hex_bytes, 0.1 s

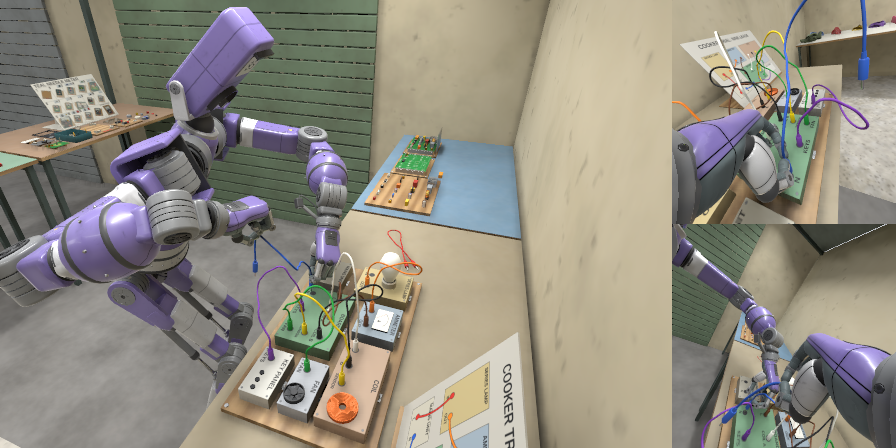R -152 418 664, 24 90 37, 61 -43 66, 0, tips 18 39 107, 19 53 108, 7 45 63, -10 43 57. L -58 615 768, -34 93 -12, -31 0 95, 0, tips 17 -36 107, 21 -52 109, 7 -45 62, -10 -44 56. Base. Camera 694, 0 50 86, 100 -1 0

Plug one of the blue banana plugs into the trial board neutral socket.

800800800800800800FFF8008008008008008008008008008008008008008008008077F4803FFF800800800800800800800800800800800800800800800
